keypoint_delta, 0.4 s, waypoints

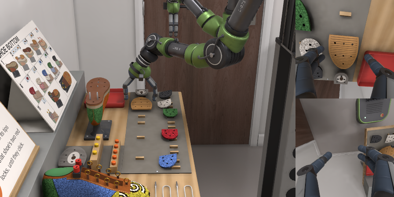R 112 466 1798, 0 100 0, -3 0 -100, 65, tips 0 -41 146, 12 40 146, -12 40 146. L -41 661 1481, 0 100 0, -100 0 1, 99, tips 0 59 145, 12 -58 147, -12 -58 147. Base. Camera 710, -1 41 91, 100 1 0

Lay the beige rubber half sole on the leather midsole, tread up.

R500500500500500496500499505t500500500i500500500m500500500 L503530500t500500500i500500500m500500499
